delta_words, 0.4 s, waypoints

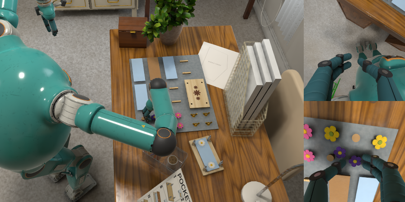R 75 1244 724, 1 100 0, -96 1 -29, 39, tips 0 -29 145, 12 27 146, -12 27 147. L -372 951 960, -1 100 0, 51 0 -86, 14, tips 0 16 146, 12 -14 147, -12 -14 147. Base. Camera 1271, 4 84 54, 100 -5 0

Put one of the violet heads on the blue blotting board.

R down 4 tipaway 0 close 6t500505500i500496500m500496500 L right 0 open 1t500500500i500500500m500500500 B500500500
